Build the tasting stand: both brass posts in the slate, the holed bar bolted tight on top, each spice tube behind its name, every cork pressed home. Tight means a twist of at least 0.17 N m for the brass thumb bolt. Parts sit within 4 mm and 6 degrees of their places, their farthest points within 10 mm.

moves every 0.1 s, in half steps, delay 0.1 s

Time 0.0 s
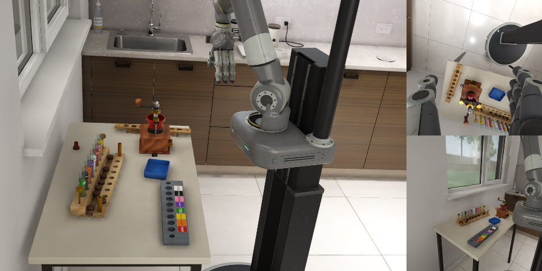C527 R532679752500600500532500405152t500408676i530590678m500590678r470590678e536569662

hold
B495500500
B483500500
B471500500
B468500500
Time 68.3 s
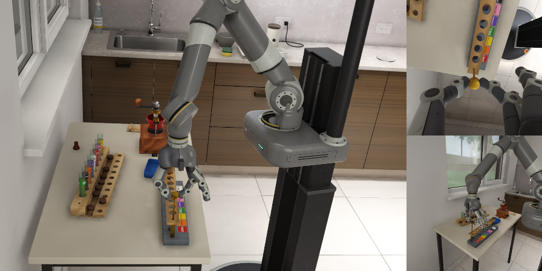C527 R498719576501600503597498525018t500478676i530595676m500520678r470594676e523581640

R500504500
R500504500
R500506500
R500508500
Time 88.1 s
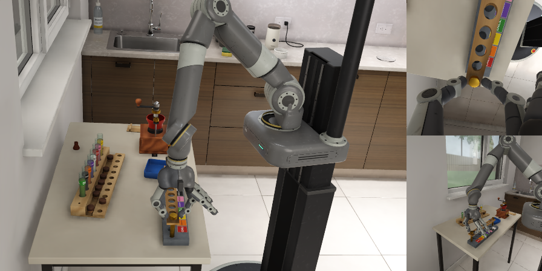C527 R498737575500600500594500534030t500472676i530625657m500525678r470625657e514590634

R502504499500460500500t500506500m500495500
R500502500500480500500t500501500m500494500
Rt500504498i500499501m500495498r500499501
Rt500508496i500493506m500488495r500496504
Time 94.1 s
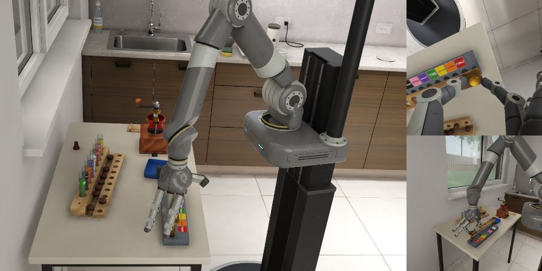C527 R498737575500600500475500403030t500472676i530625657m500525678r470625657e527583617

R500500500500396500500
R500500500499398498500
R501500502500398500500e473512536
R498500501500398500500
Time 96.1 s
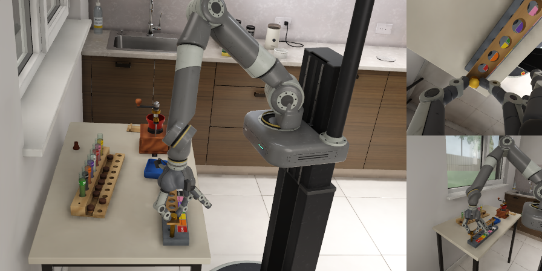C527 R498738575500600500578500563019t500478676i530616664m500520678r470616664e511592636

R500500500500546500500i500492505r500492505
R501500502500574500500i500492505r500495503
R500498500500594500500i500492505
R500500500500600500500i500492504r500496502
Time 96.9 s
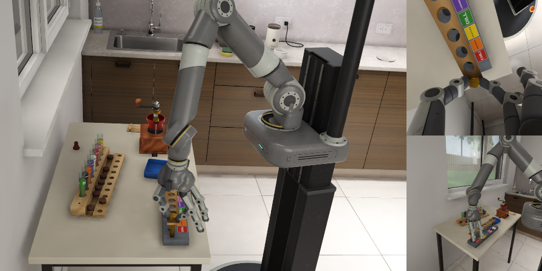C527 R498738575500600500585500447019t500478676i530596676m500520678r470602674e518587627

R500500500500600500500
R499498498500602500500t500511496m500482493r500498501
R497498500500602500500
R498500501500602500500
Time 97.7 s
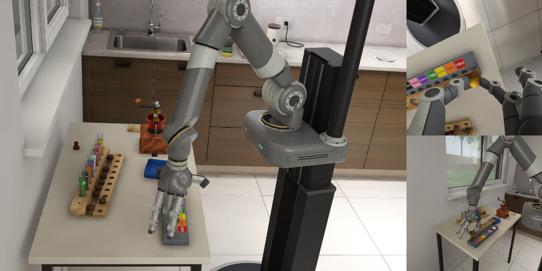C527 R498738575500600500456500410019t500478676i530595676m500520678r470598675e527583615

R497498503500602500500
R497498503500602500500
R498498504500602500500
R500498503500602500500e519498476
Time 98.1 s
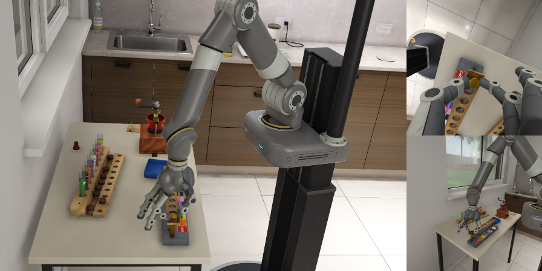C527 R498738575500600499403500476019t500478676i530595676m500520678r470598675e533582608

R500498503502602499500
R498498504502602499500
R500498503500600500500
R501498504500600500500
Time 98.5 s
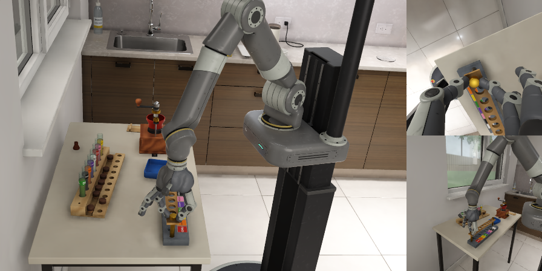C527 R498738575501600500410501544019t500478676i530595676m500520678r470598675e536582603

R501498504500602500500
R501498502500602500500
R501498502500596500500
R501498502500576500500
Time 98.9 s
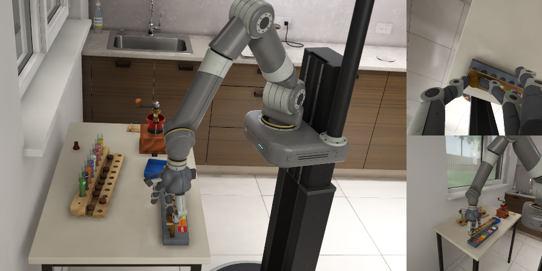C527 R498738575500600499467501595019t500478676i530595676m500520678r470598675e542583597

R501498502502552499500t500508497m500488495r500499500
R501498502502524499500t500502499m500496499r500499500
R501498502501502502500t500499500m500501500r500501500
R501496502t500498500m500502500r500501500
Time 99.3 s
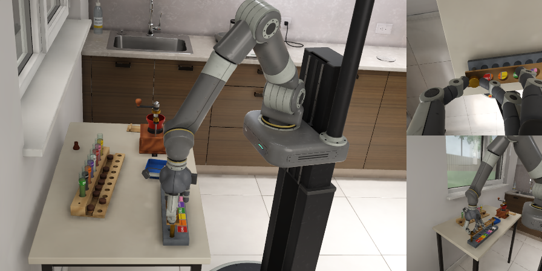C527 R498738575500600500509500600020t500477676i530595676m500520678r470597676e546584592

R501494502500494500500t500497500m500503500
R500494500500474500500t500497500m500504500
R500498500500450500500
R500500500500426500500i500512494r500511494
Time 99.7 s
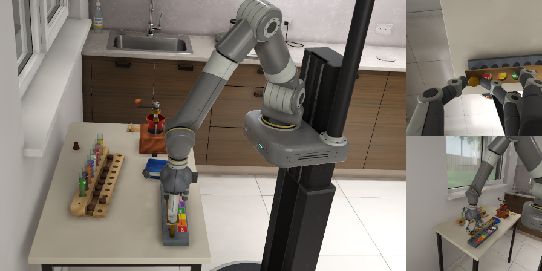C527 R498737575500600500499500600026t500474676i530595676m500523678r470598675e546583593

R500500500500406500500i500519489r500518488
R500500500500398500500i500519488r500518488
R500500500500396500500i500516489r500515489
R500500500500396500500i500511492r500510492
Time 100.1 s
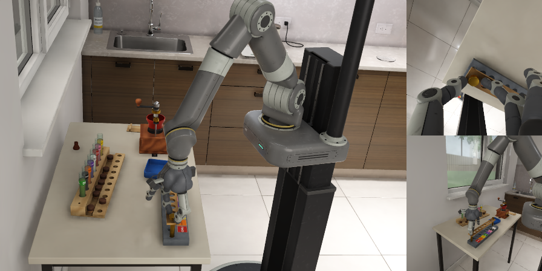C527 R498737575500600500437500578029t500473676i530611667m500525678r470614666e541582599

R500500500502398499500i500508494
R501500502502398499500i500505496r500503497
R501500502499398498500
R498500501499398498500r500503497e470502539
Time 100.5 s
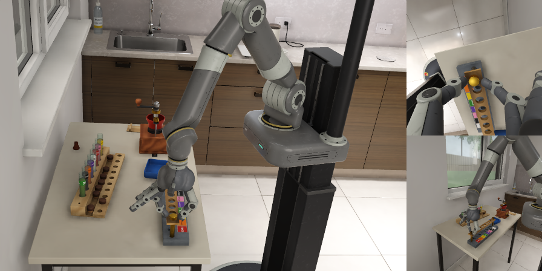C527 R498737575500600500400500508029t500473676i530624658m500525678r470622659e536582605

R498498501500398500500r500504496
R500500500500396500500
R502500499500396500500
R500500500500398500500r500503497
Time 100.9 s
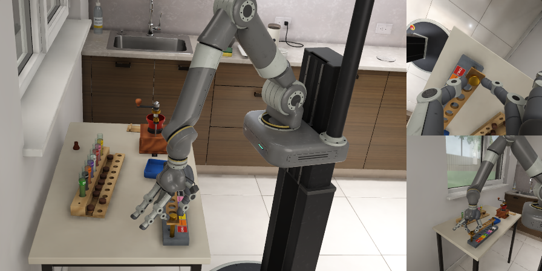C527 R498737575500600500432500427029t500473676i530625657m500525678r470622660e529582614

R498500501502398499500
R501500502502398499500
R500500500500398500500
R500500500500398500500
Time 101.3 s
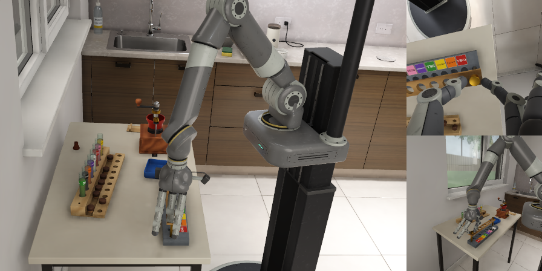C527 R498737575500600500495500400029t500473676i530625657m500525678r470621660e525584619

R500500500500396500500r500503497
R500500500500396500500
R500500500500398500500
R498500501500398500500r500503497
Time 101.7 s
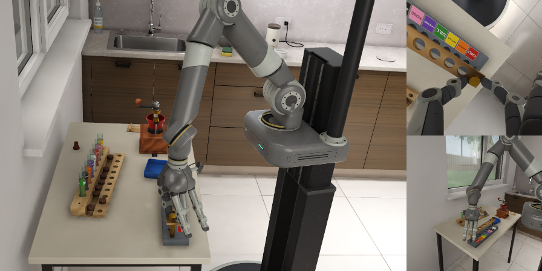C527 R498737575500600500575500434029t500473676i530625657m500525678r470620661e519586627

R500500500500398500500
R501500502500398500500r500503497
R500500500500400500500r500503497
R500502500500406500500r500503497
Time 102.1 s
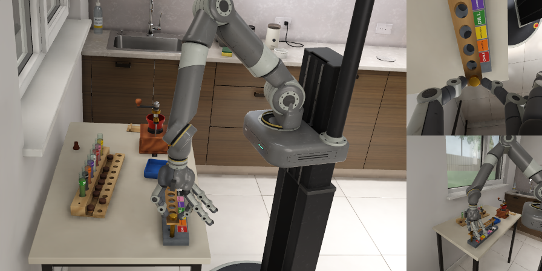C527 R498737575500600500600500498029t500473676i530625657m500525678r470619662e515588632

R500502500500418500500t500506500m500495500r500507494
R500502500500440500500
R500504500500460500500t500506500m500495500
R500504500500480500500t500501500m500495500
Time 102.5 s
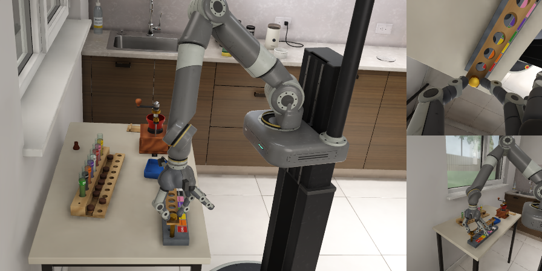C527 R498737575500600500581500559022t500477676i530625657m500522678r470623658e512592636

Rt500505498i500499501m500493497r500499500
Rt500509497i500495504m500487495r500495504
Rt500513495i500491507m500483493r500493506
Ri500492506r500492506
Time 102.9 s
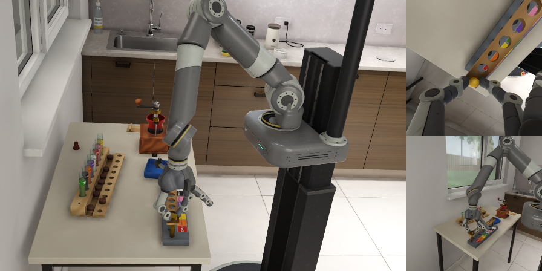C527 R498738575500600500577500563019t500477676i530623659m500520678r470622659e511592636

Ri500492506m500482493r500492506
R501500502500506500500t500515494i500492505m500477491r500492506
R501500502500526500500t500524490i500492505m500466483r500492505
R500500500500550500500t500526488i500492505m500462480r500492505e505496493
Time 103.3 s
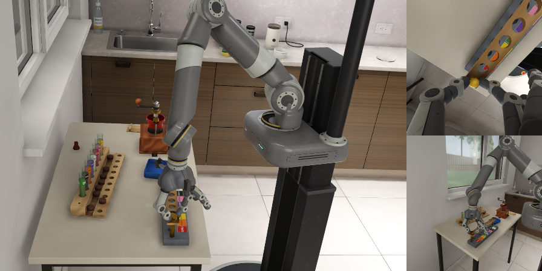C527 R498738575500600500579500562018t500478676i530612667m500520678r470613666e511592636

R500500500500574500500t500527488i500492505r500492505
R500498500500592500500t500526488i500492505r500492505
R500498500500602500500i500492504r500492504
R500498500500606500500
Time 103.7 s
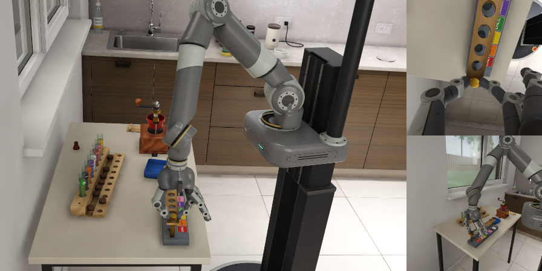C527 R498738575500600500600500503017t500479676i530601674m500519678r470602673e515589631

R500498500500608500500i500496502
R500498500500608500500i500497501r500497501
R500498500500606500500
R498498501500606500500
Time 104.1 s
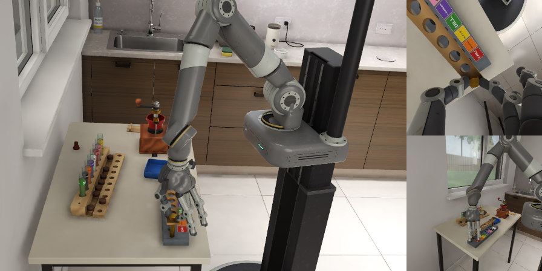C527 R498738575500600500577500436017t500479676i530596676m500519678r470597675e518587627

R498498501500606500500
R498498501500606500500
R498498501500606500500
R498498501500608500500
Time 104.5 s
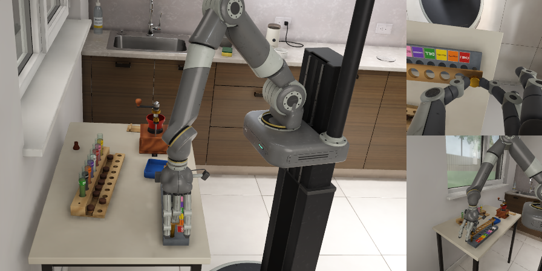C527 R498738575500600500495500400017t500479676i530595676m500520678r470595676e525584618

R498498501500608500500
R498498501500606500500
R498498501500606500500
R498498501500606500500
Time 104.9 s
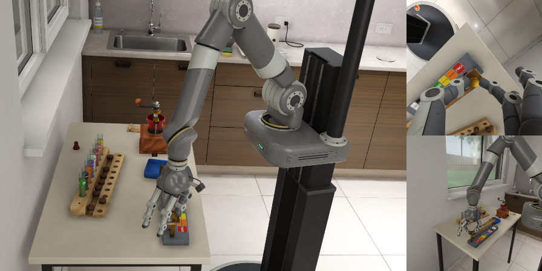C527 R498738575500600500430500428017t500479676i530595676m500519678r470595676e529583613

R500498503500606500500
R500498503500604500500
R500498503500592500500
R500498503500578500500
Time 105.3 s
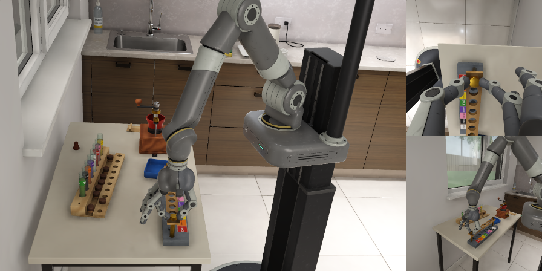C527 R498738575500600500400500502017t500479676i530595676m500519678r470595676e534582607

R500498503500566500500
R500498503502558499500
R500498503502552499500
R500498503500546500500
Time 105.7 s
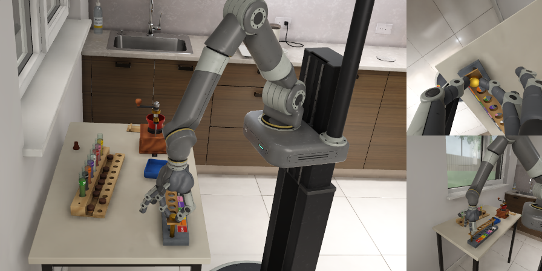C527 R498738575500600500415500553017t500479676i530595676m500519678r470595676e538582602

R500498503500540500500
R500498503500536500500e506500495
R500498503501532502500
R500498503501528502500
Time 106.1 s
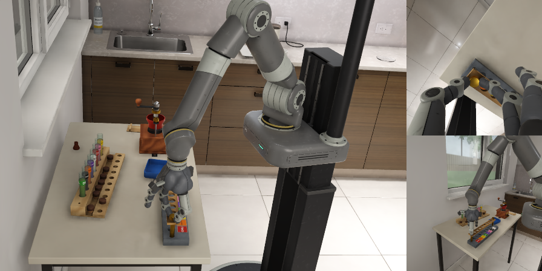C527 R498738575501600500436501577017t500479676i530595676m500519678r470595676e540583600

R500498503500524500500
R500498503500520500500
R500498503500512500500
hold
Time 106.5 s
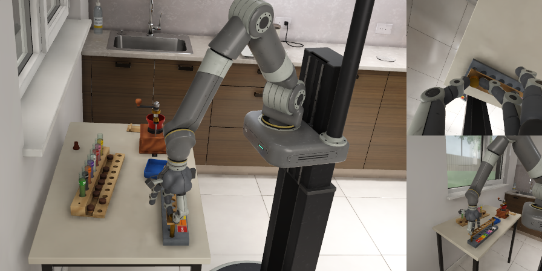C527 R498738575500600500452500588017t500479676i530595676m500519678r470595676e541583598

hold
hold
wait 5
Rt500513495m500479492
Rt500501500m500499500
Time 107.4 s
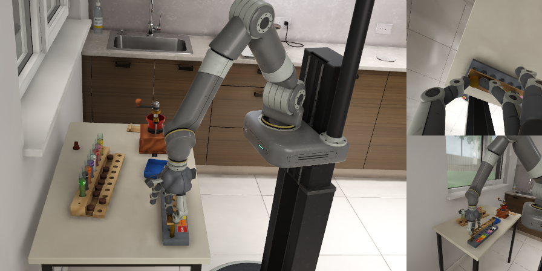C527 R498738575500600500454500589017t500479676i530595676m500519678r470595676e541583598

Rt500499500m500501500
Rt500498500m500503500
Rt500497499m500503499
Rt500496499i500509496m500505500r500508496
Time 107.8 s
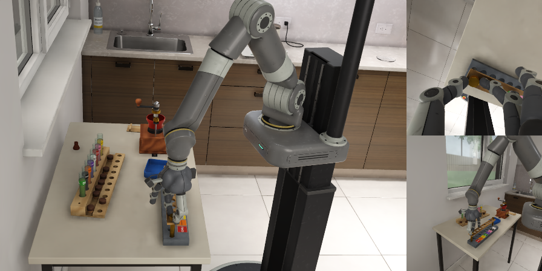C527 R498738575500600500454500589023t500475676i530595676m500522678r470595676e541583598

Rt500495499i500519490r500516491
Rt500497500i500520488r500517490
Ri500516489r500516490
Ri500512491r500512492
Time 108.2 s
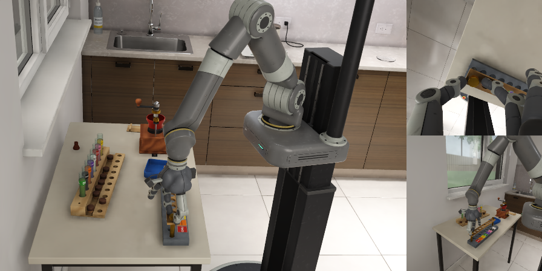C527 R498738575500600500454500589031t500471676i530613666m500526678r470611667e541583598

Ri500508493r500510492
Ri500505496r500507494
hold
hold
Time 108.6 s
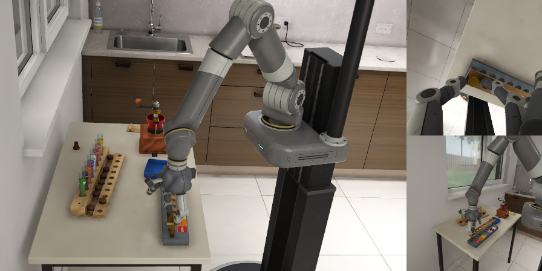C527 R498738575500600500454500589032t500471676i530624657m500526678r470623658e541583598

R500500500500488500500t500508500m500495500
R500500500500476500500t500510500
R500498500500482500500t500505500m500495500
Rt500499500m500495500
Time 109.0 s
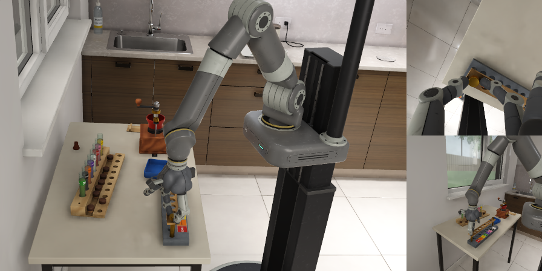C527 R498738575500600500444500583022t500476676i530625657m500522678r470624657e541583599

Rm500499500
Rt500511497i500498501m500486495r500497502
Rt500522492i500495504m500473488r500493506
Rt500529487i500493506m500463480r500492506
R501500502500502500500t500527488i500492506r500492506
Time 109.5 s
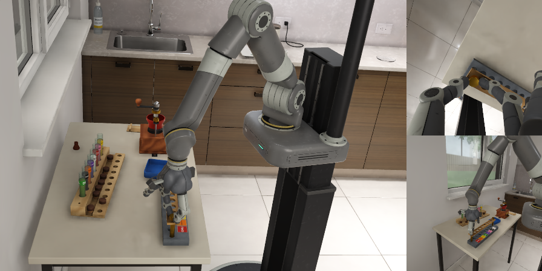C527 R498738575500600500444500583018t500478676i530622659m500519678r470621660e541583599

R500500503500512500500i500492506m500462480r500492506
R500498503500524500500i500492506r500492505
R501498502500530500500i500492505r500492505
R501500502500530500500i500492505r500492505
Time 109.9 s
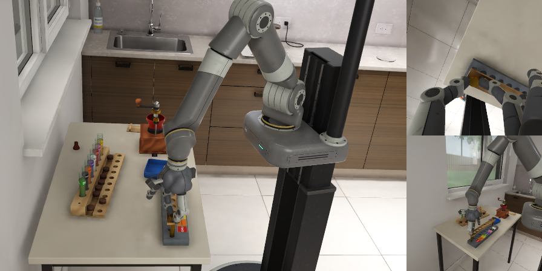C527 R498738575500600500452500588017t500479676i530613667m500519677r470611667e541583598

R500500503500530500500i500492505r500492505
R498498501500532500500i500492505r500492505
R498498501500532500500r500491504
R500500500500530500500
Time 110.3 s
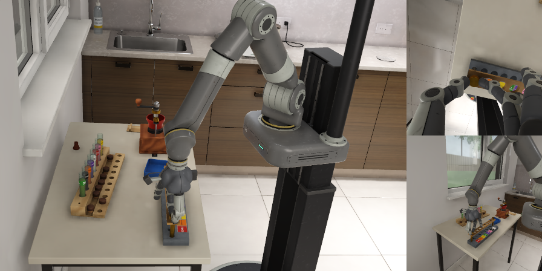C527 R498738575500600500473500596017t500479676i530603673m500519677r470601673e543583596

R501500502500530500500
R501498502500530500500
R498498501500524500500
R498500501500514500500
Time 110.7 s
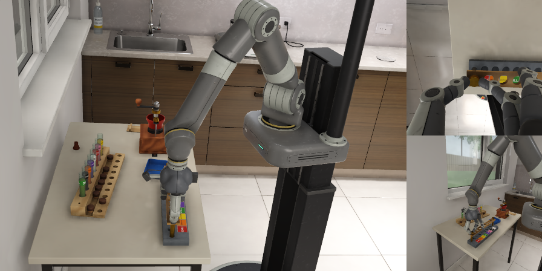C527 R498738575500600500496500600017t500479676i530599675m500519677r470595676e545584594

R500498500500510500500
R500498500500512500500
R500500503500512500500
R500498503500510500500
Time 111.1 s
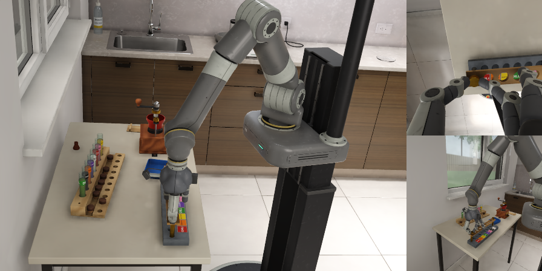C527 R498738575500600500505500600017t500479676i530599675m500519677r470595676e546584593

R498498501500508500500
hold
hold
hold
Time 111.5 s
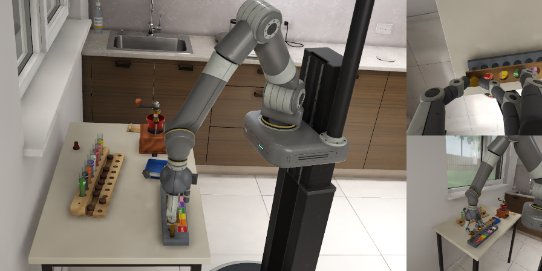C527 R498738575500600500510500600017t500479676i530599675m500519677r470595676e546584592

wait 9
Rt500514495m500480492
Rt500501500m500499500
Rt500499500m500501500
R501500502t500498500m500502500
Rt500497499m500503499
Rt500495500i500507496m500505500r500509496
